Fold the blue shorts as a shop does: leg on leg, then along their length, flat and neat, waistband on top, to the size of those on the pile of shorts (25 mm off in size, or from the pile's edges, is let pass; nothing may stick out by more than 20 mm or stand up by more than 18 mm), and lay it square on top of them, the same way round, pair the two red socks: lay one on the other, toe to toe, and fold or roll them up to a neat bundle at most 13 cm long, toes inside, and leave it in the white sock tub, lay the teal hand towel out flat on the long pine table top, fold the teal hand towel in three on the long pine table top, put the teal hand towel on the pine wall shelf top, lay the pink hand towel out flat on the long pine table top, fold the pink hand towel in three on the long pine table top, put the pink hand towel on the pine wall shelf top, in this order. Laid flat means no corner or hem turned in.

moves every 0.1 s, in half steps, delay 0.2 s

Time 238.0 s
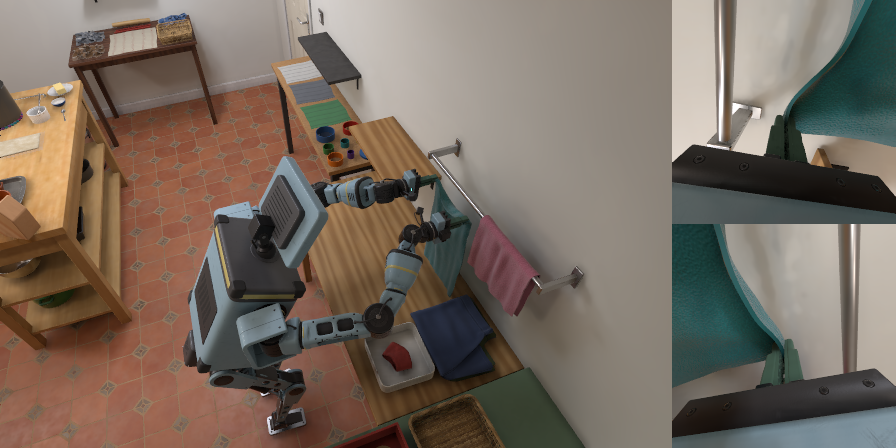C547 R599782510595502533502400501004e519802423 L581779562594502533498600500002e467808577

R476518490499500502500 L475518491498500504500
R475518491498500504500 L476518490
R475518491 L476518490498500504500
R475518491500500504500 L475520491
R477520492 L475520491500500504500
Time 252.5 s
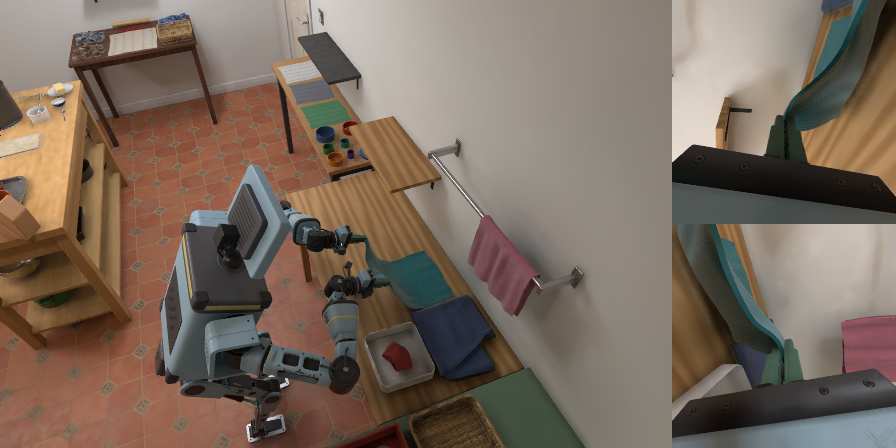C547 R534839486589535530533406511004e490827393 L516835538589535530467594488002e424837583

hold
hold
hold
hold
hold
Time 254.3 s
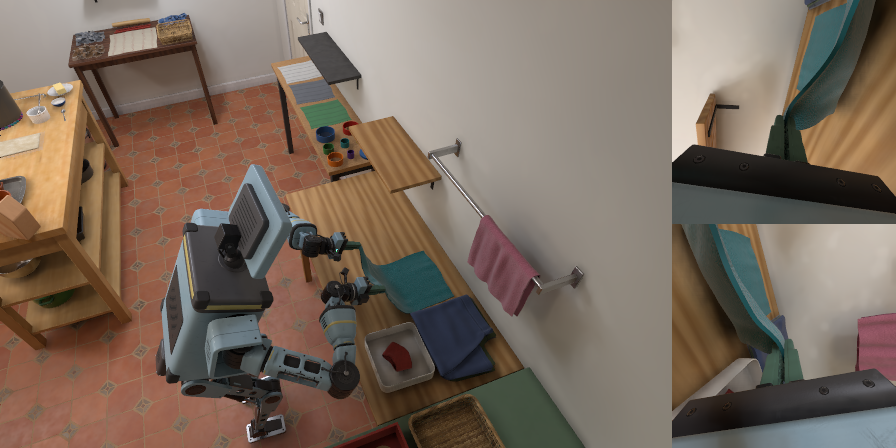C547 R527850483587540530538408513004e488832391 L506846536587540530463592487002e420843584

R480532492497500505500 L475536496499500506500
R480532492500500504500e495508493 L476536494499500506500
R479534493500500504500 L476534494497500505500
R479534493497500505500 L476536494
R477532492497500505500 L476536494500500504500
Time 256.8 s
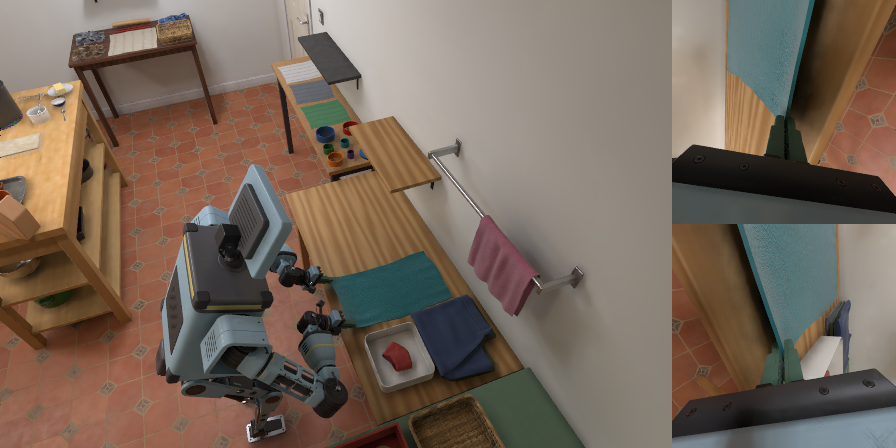C547 R498893473578557527554418519004e477852385 L476893528578557527446582482002e399862583

hold
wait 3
R501500498
hold
R501500498
hold
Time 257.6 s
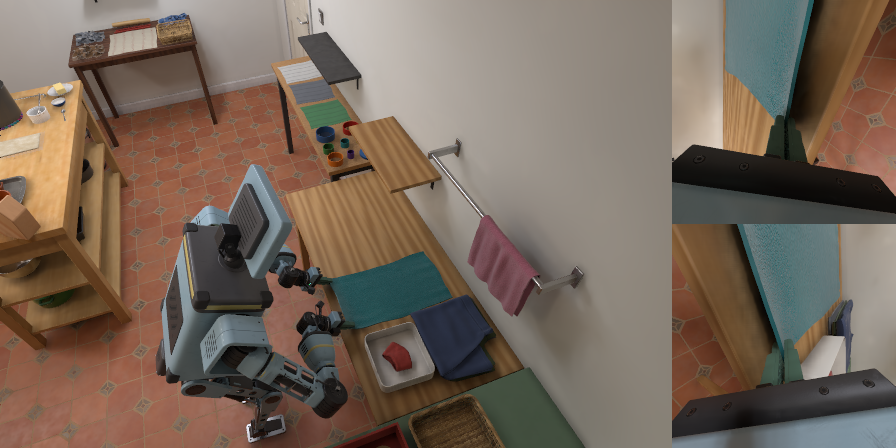C547 R498894473578557527554418519004e477852385 L476894528577558527446582481002e399862583

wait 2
R496500498 L495502497
R492502498501500503500 L490502497
R488502496 L488502496
R489502494500500500505 L490502497501500498510
R495500497 L496502498500500500507
R500498500500500500506 L500498500
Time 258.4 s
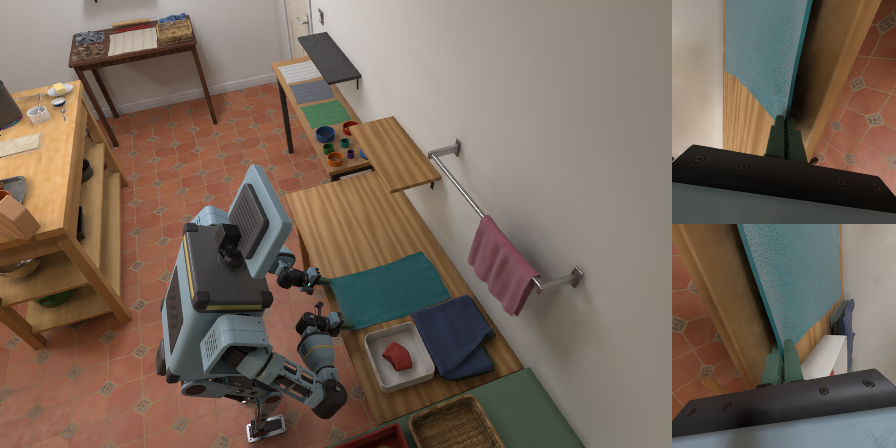C547 R497894473577558527555418518004e477853384 L474894528578557527446582481004e398863583

R504496502 L502496501
R504494502 L504496502500500500507
L504496502
L502496501
R494498499 L495498497
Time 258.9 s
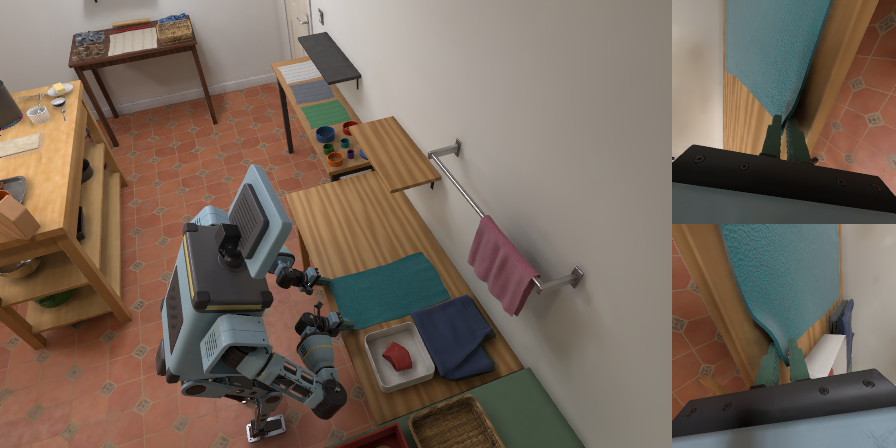C547 R497893473577558527555418518013e477852384 L474893528577557526446582481016e398863583

R487498495500500500504 L485498494
R480498492 L477498492
R475496491 L475496491500500500504
R472492490 L473492491
R472488490500500500508 L472488490500498500505
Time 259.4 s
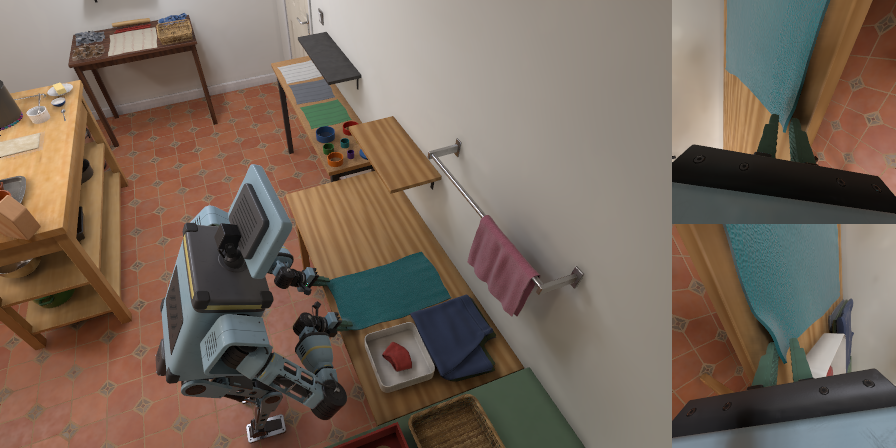C547 R493893471577558527555418519017e476853384 L471893527577558526446582481016e397864583

R475478491 L476480490
R480474494e507492504 L482474491e507496499
R490482497e507492504 L491482495
hold
L500500500
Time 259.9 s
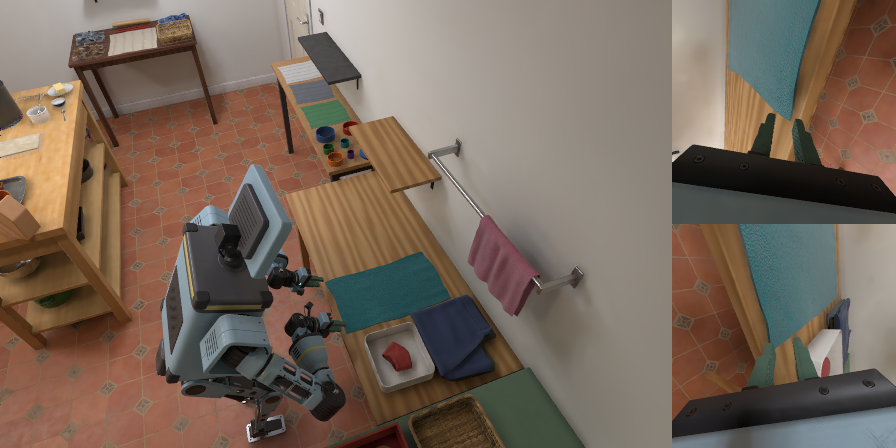C547 R487888469577558527555418518025e476853384 L465888524577557527446582481025e397864582

hold
R501498498 L500500500500500500503
R504488493497500505500 L502498501
R509478487497500510500 L502498501499502502506
R516466479494500515500 L501496503
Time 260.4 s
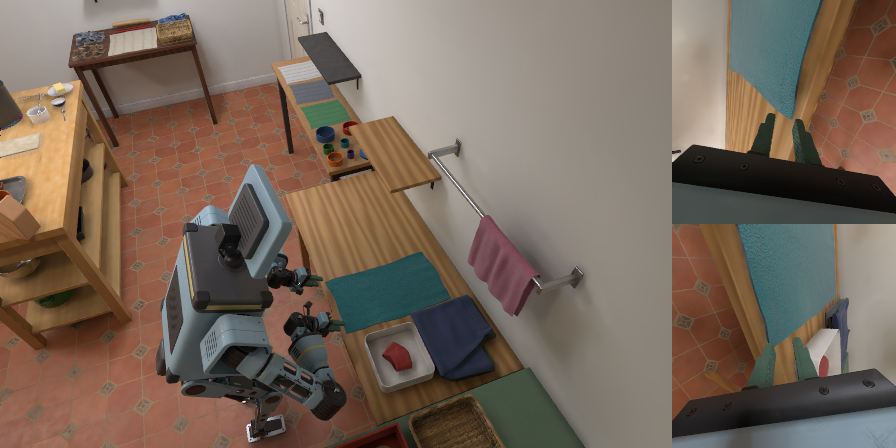C547 R487886468576559526556419519025e476852383 L465887524577558527446582481028e397864582

R519458472492500519503 L501496503500500504506
R520458470492500520500 L502494501
R521462468493500521500 L502496501498500504506
R521468468493500521500 L502496501497500505500
R522476466492500520500 L502496501497500505505
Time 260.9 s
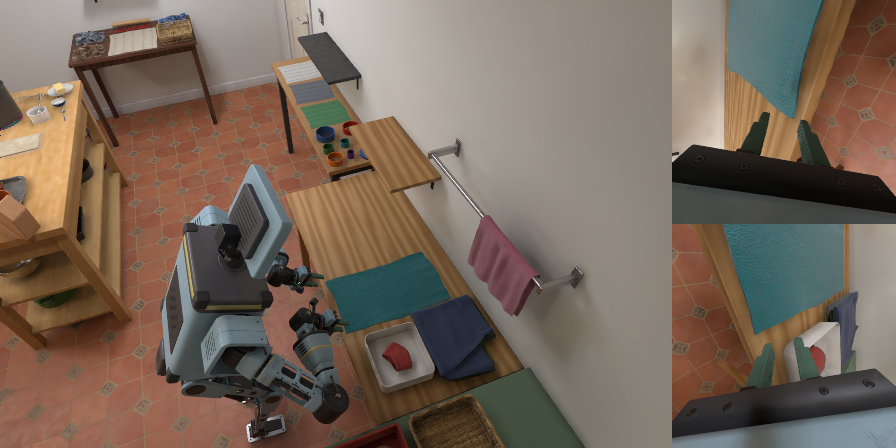C547 R492876461565573522569431524028e479842375 L465886525576560526443580481046e398863583

R524486467492500520500 L502496501498500504500
R528494465492500523503 L501496503500500504504
R528498463492500523500 L501496503
R531498462492500523504e493464469 L502496501499500502504
R532500460491502525500 L502496501498500504500
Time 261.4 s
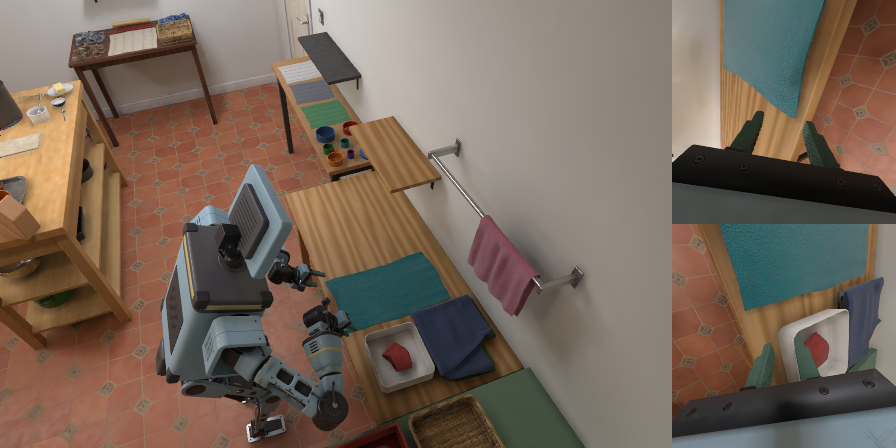C547 R499873452548586516581449528028e478832366 L465885525573563525440577480055e399863583

R534500457491502525505 L502498501498500504504
R535500460491500525500 L502498501
R535500460491500525500 L502498501499500502504
R533500463492502523500 L502496501498500504500
R531500467491502522500 L502496501498500504505
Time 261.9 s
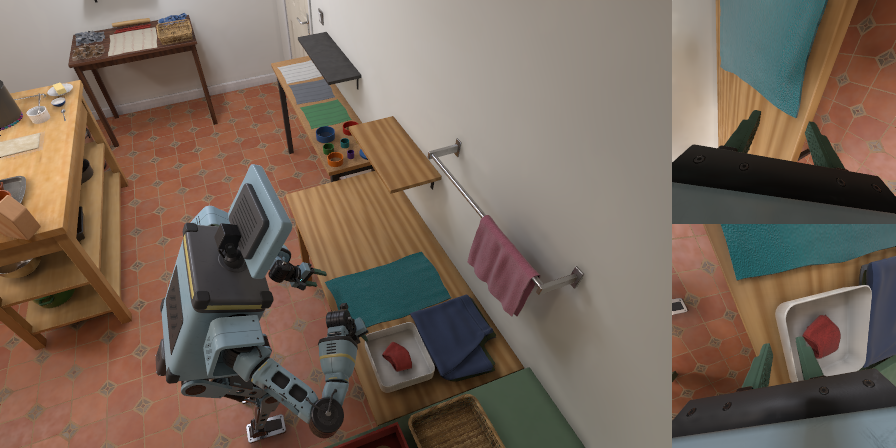C547 R507873442529595510590470530033e476826360 L466885525572565525438576479067e399862583

R527502471491500522500 L500496500498500504500
R524508476492502523500 L501498503500500504506
R524528481493502521500 L501496503500500504500
R521546486493502517500 L502496501498500504505
R512556490494502511500 L502496501498500504500
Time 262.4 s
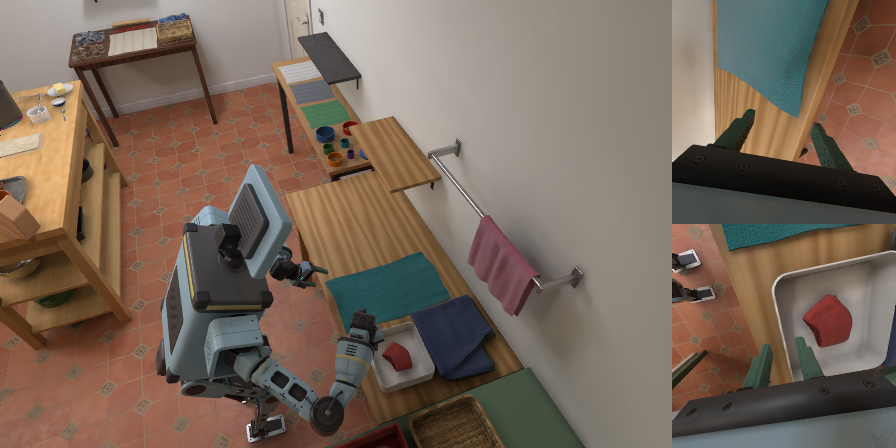C547 R514874433507600503595492530033e478825362 L466884526569568524436573478078e400861583

R504554497498502504500 L502496501
R500544500 L502496501499500502500
R500532500 L502498501499500502500
R500516500
R500506500 L500500500500500500503
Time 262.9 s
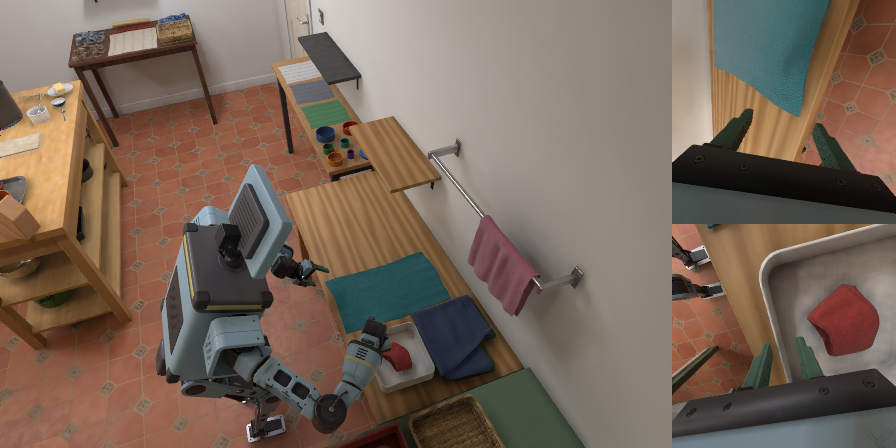C547 R516887432500600500596500529033e478830365 L466882526568570523434571477083e401861583

hold
hold
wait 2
R494500499500500500492
R488500496499500502482
R490500497
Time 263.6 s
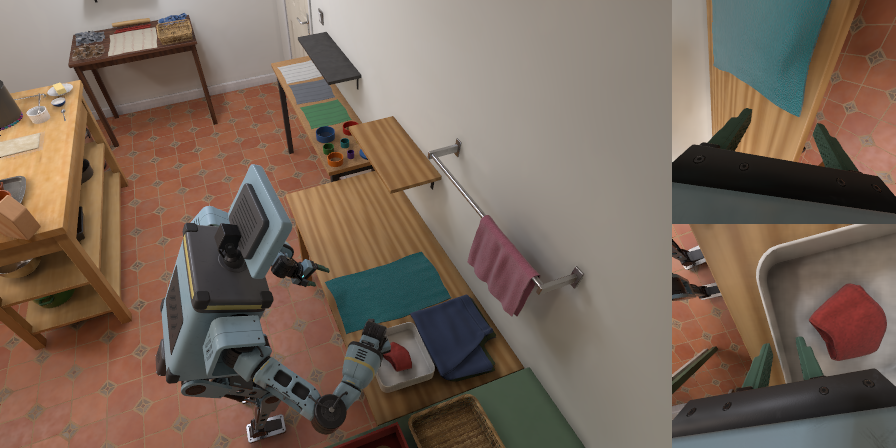C547 R516889432500600500596500529033e478830364 L466883526567570523433571477086e401861583

hold
hold
R501500498500500500494
hold
hold
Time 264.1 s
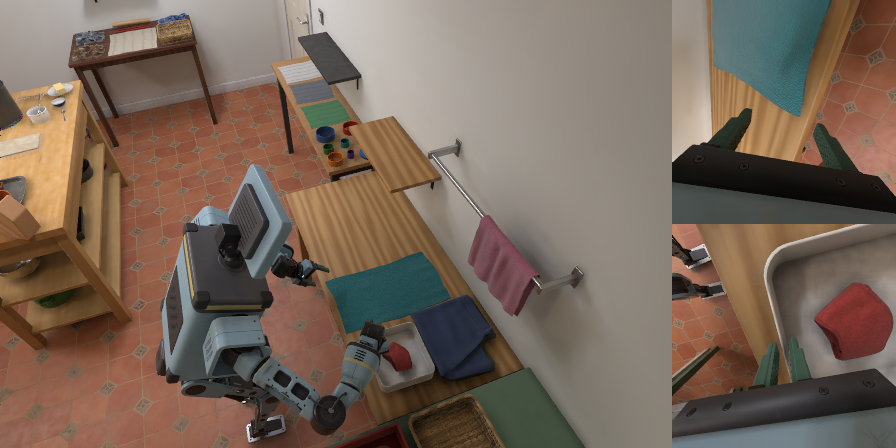C547 R514889431500600500596500529009e478830364 L466883526567570523433571477086e401861583

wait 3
R500500500500500500503
R500500500500500500503
R500500500500500500495
hold
hold
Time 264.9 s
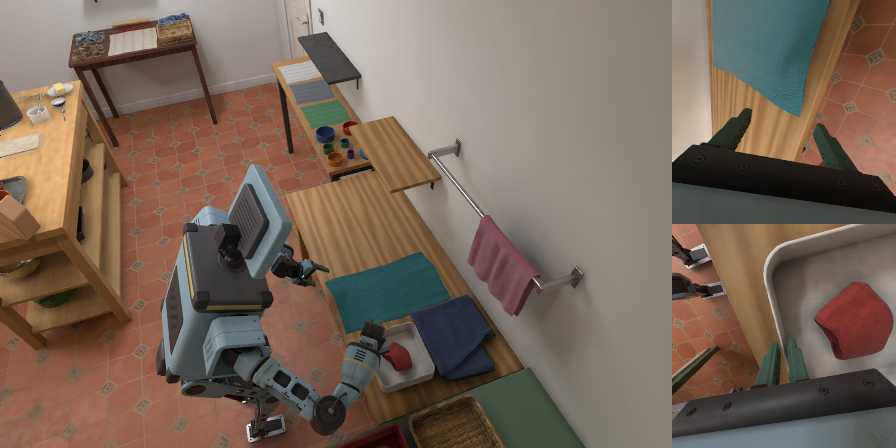C547 R515889431500600500596500529005e477830364 L466883526567570523433571477086e401861583

R500500500500500500495
hold
hold
hold
hold
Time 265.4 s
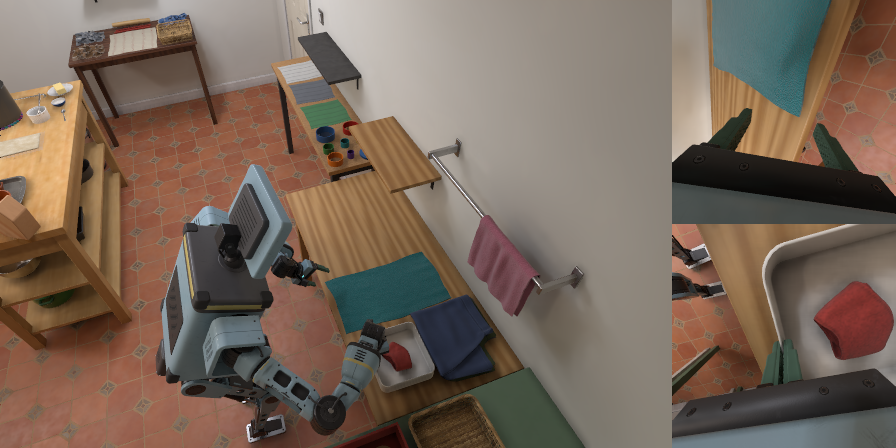C547 R515889431499600499596501529002e478830364 L466883526567570523433571477086e401861583

hold
R500500496
R500500491
R499500484501498498500
R499500481
R500500479
R500500479e490488481
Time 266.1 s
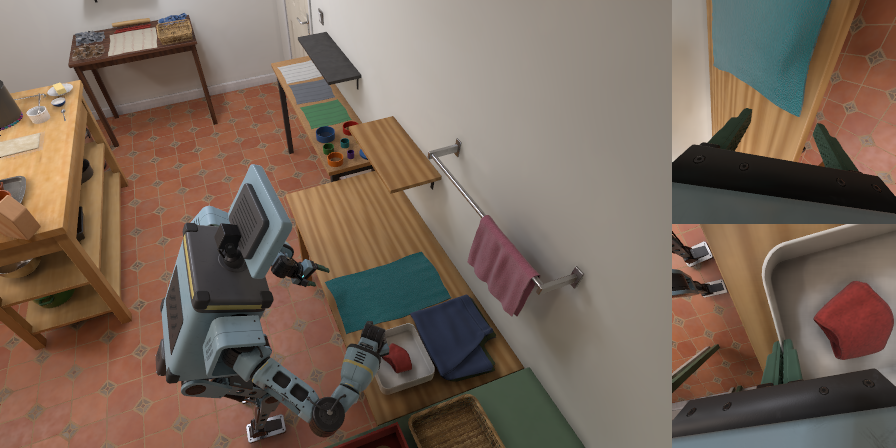C547 R514889428499600500595501530002e476829362 L466883526567570523433571477086e401861583

R500500479501498498500
R498500478
R499500477
R500500479501500498500
R500500479501498498500
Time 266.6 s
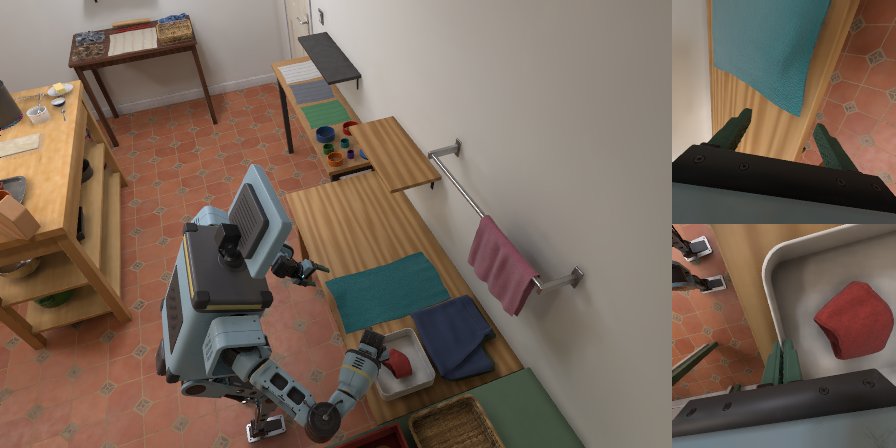C547 R514889422499600500595501531002e473827357 L466883526567570523433571477086e401860583

R500500479
R500500479
R500500479501500498500
R498500483
R498500486501498498500
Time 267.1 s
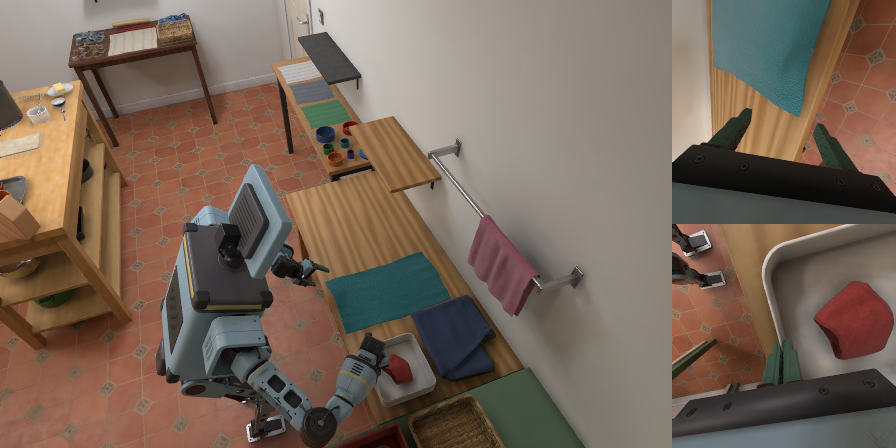C547 R513889417500600500595500532002e470826353 L466883526567570523433571477086e401860583

hold
hold
hold
R502502501501502498510
R503502499501502498518
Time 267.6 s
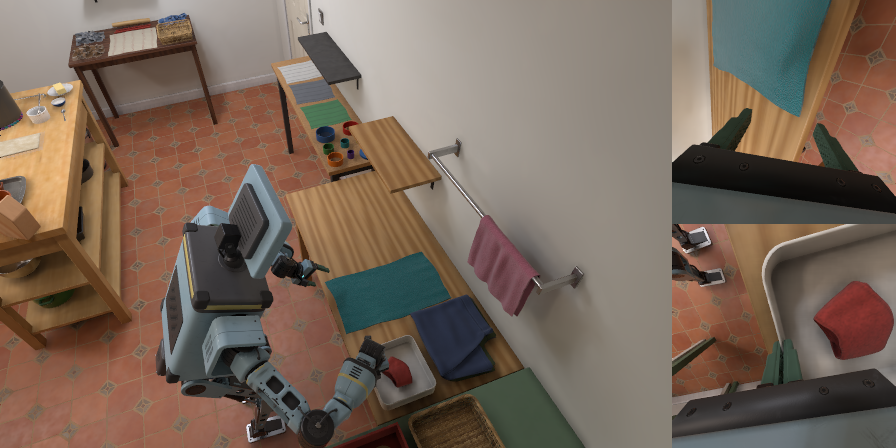C547 R513889415500600500594500533002e469825352 L466883526567570523433571477086e401860583

hold
R500500500500500500510
hold
hold
hold
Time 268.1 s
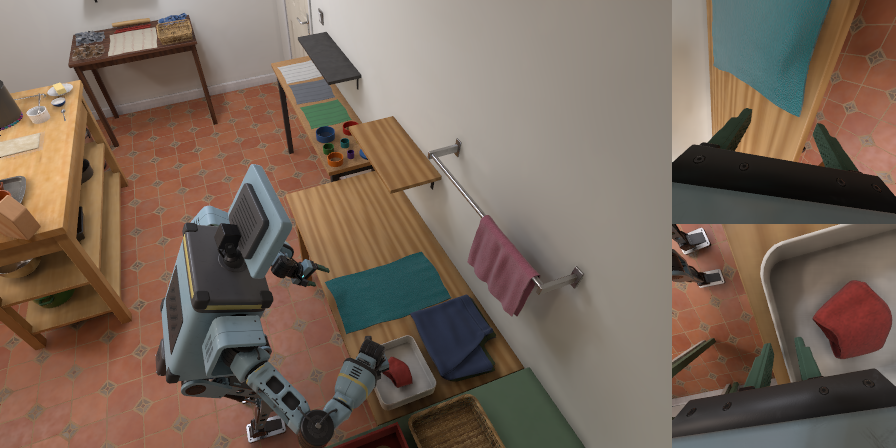C547 R513889415500600500595500532030e469826352 L466883526567570523433571477086e401860583

R500482500
R498464499500500500504
R499452497
R498448499500498500504
R496452507503498495500
R492460516504500488504
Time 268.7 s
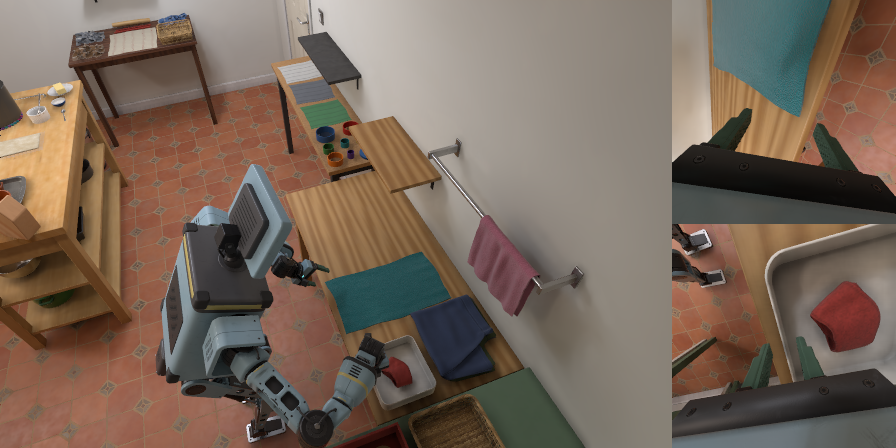C547 R513879415501600500594499533038e469823351 L466883526567570523433571477086e401860583

R487464529506500485500
R481468544506500485504
R475474557506500485500
R471478564507500483504e518500518
R470484566507500483500e521504525
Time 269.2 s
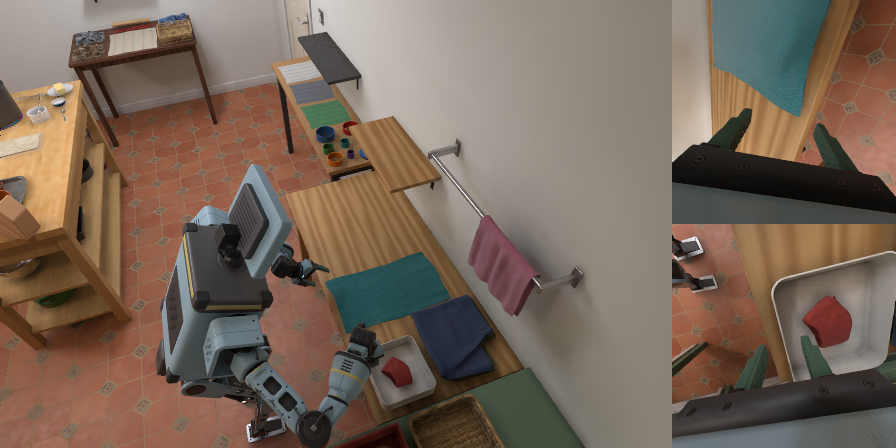C547 R510871423512599504594487533046e470821351 L466883526567570523433571477086e401860583

R470490561507500483505e522506527
R472498558507500483500e520512526
R472502553508500480506
R470506552508500480500
R469510551508500480505
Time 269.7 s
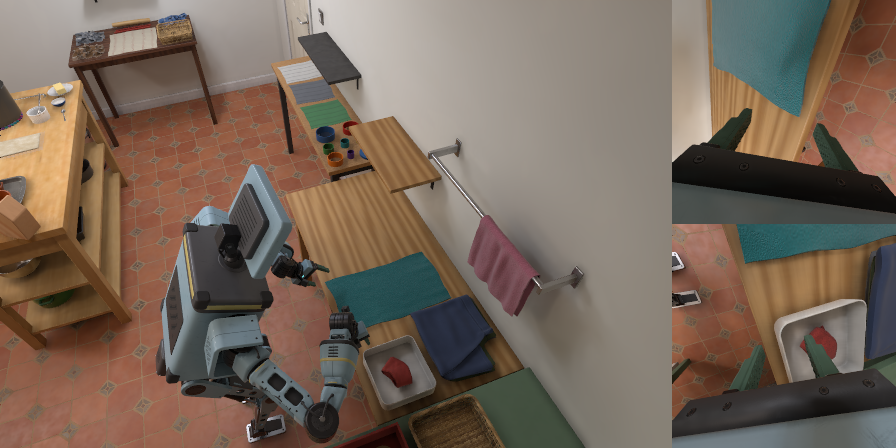C547 R502868439529595510590469531061e475824358 L466883526567570523433571477086e401861583

R469512551509500478500
R469514551508500477506
R469518549507500479500
R472520549508500480505
R474522545508500480500
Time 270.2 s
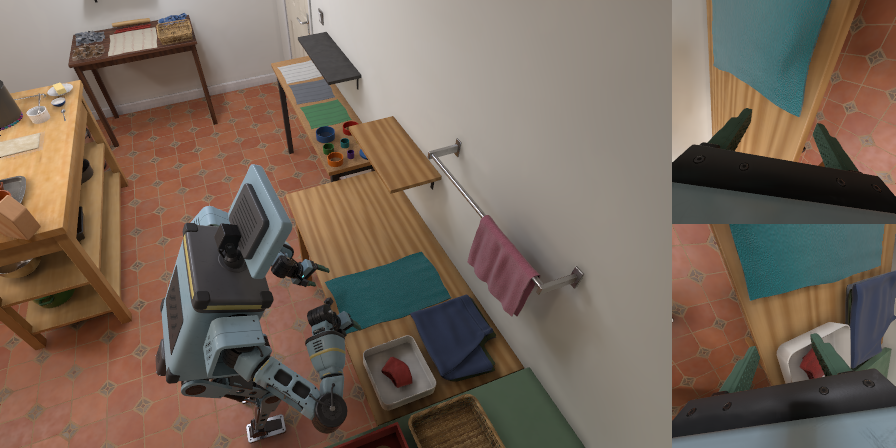C547 R493871455550585517580447528072e480833369 L466883526567570523433571477086e401861583

R475524543506500480505
R479530541505500482500
R480536537506500485503e498534542
R484534530504500488500
R489528521502500492500
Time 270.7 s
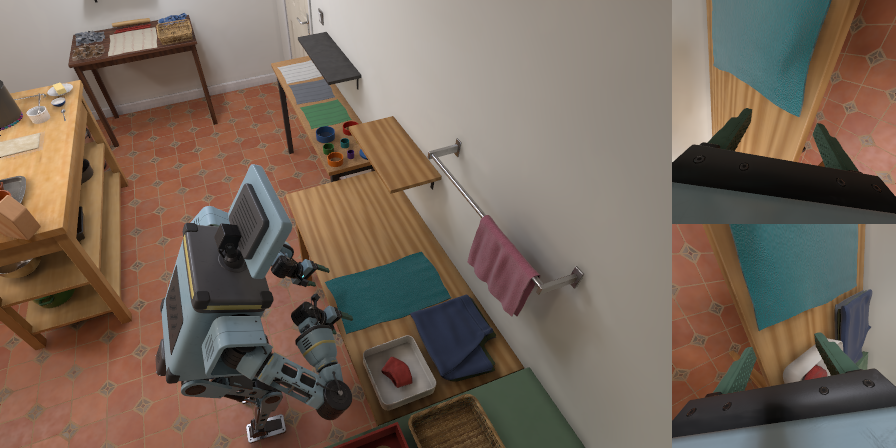C547 R488878465563574522570433524085e481844383 L466883526567570523433571477086e401861583

R494516511
hold
hold
hold
R500500500
R502506501 L502506501
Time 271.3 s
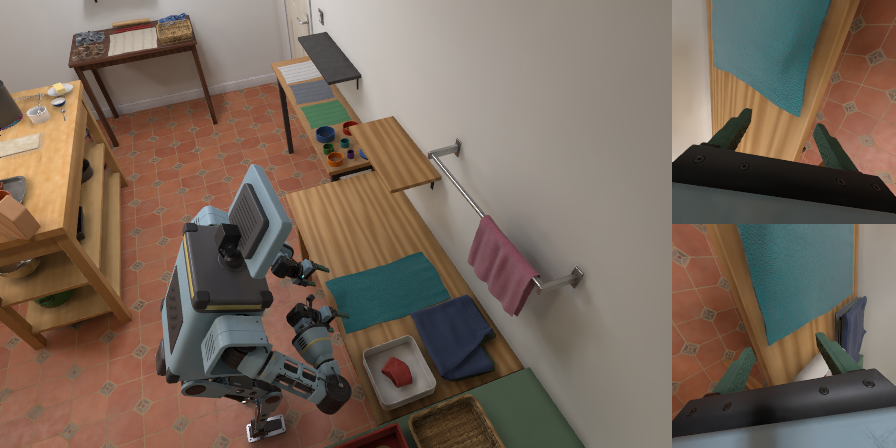C547 R486882469567571523567429523085e481847386 L466883526567570523433571477086e401860583

R507516499 L506516501
R513530498500500500505 L511528501499500502504
R516540499 L514540498
R516544499501500498507 L514546498500500500504
R510546498 L511546501
R504548500 L506546501e495506497
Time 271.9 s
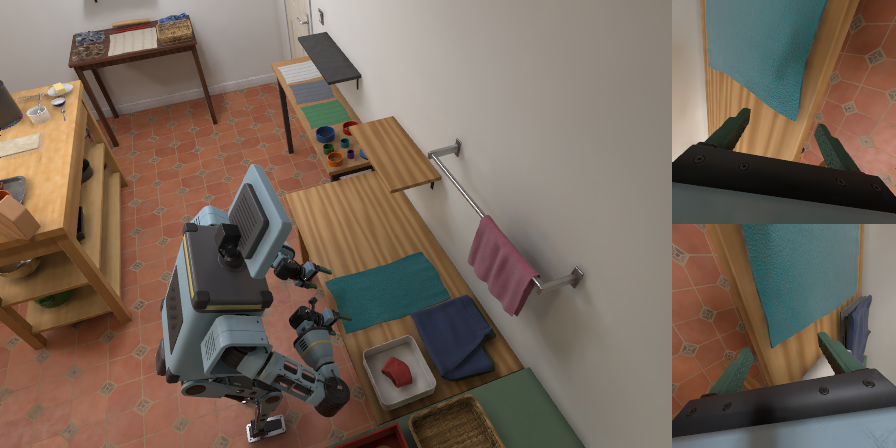C547 R489891469567570523567429523093e478849384 L469891526567571523433571477094e399863582

R502548501 L502548501
R502544501e494510499 L502544501
R500536500 L500536500
R500522500 L500522500
R498510499
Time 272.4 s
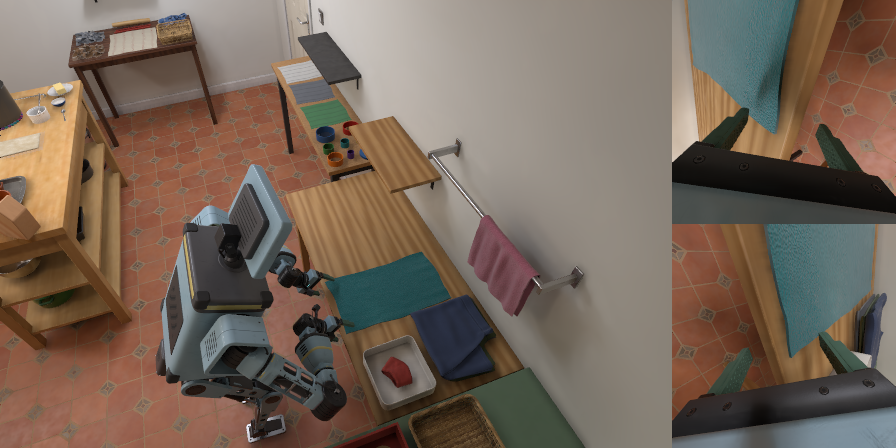C547 R490902469567570523566429523093e476853383 L470902526567571523433571477094e397865582

hold
L500500500
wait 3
L501500498
hold
hold
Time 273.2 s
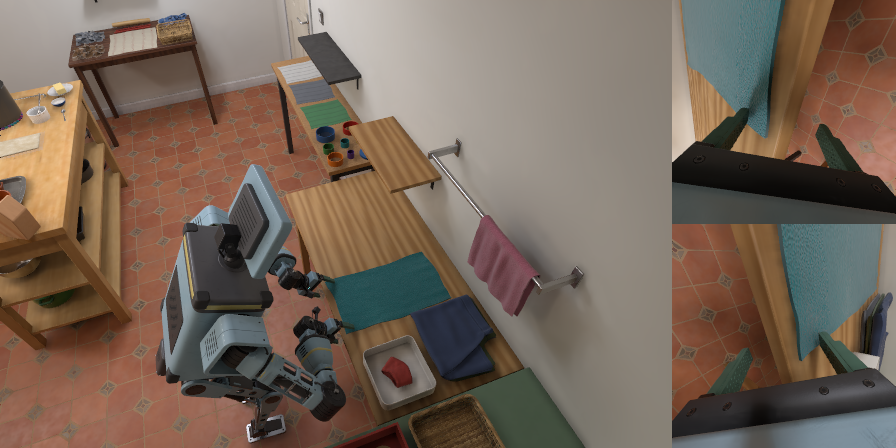C547 R490904469567570523566429523093e476853383 L471904526567571523433571477094e397865581

hold
L502500501
R502502501
L504502502
R502502501
R502502501 L502504501
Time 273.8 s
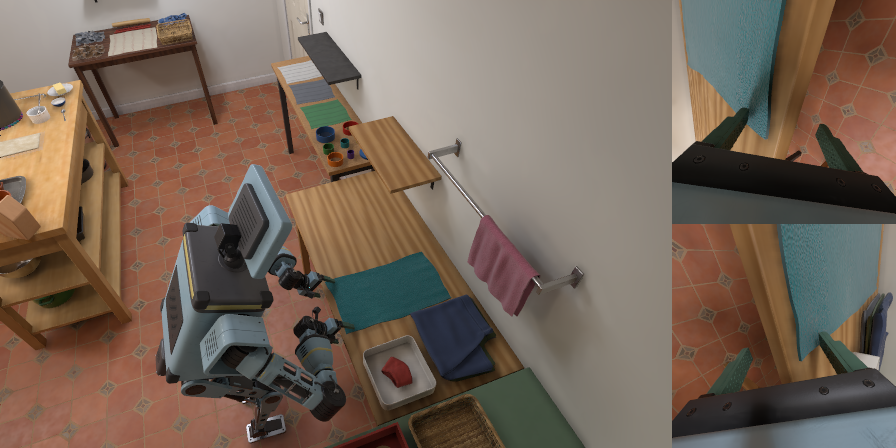C547 R490904469567570523566429523093e476853383 L471904526567571523433571477094e397865581

R502502501 L502504501
R502502501 L502504501
R502502501 L504502502
R502502501
R502502501 L502504501
